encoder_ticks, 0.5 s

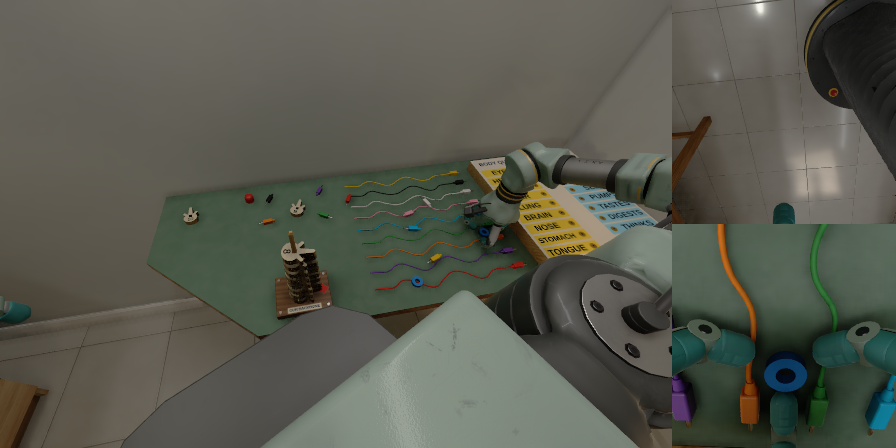R joints 96 102 -124 95 -114 73 -156, 238 -636 1, 0 -1 -100, 65 -76 1, 39, tips 0 -28 133, 24 14 132, -24 14 132. L joints 125 54 -94 125 -101 120 -58, 348 239 340, 0 0 -100, 0 -100 0, 142, tips 0 82 147, 71 -41 147, -71 -41 147. Torso joints 328. Base. Head -34 50. Camera 87 -45 598, 53 -36 -77, -56 -83 0
3143,3203,637,3123,746,2877,271,39,0,-28,133,24,14,132,-24,14,132,3465,2662,975,3474,901,3417,1384,142,0,82,147,71,-41,147,-71,-41,147,328,0,0,2048,1658,2620

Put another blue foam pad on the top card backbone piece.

3143,3204,637,3123,746,2877,270,31,0,-24,133,20,11,133,-20,11,133,3465,2662,975,3474,901,3416,1384,142,0,82,147,71,-41,147,-71,-41,147,328,0,0,2048,1658,2620
